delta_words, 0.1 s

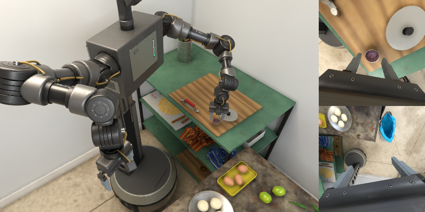R -160 698 408, 0 100 0, -52 0 -85, 110. L 312 1095 1000, 0 100 0, 99 0 -16, 58. Base. Camera 1163, -3 70 72, 100 4 0

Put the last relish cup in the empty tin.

R right 0 tipaway 0 L right 1 down 20 tipaway 0 B500500500
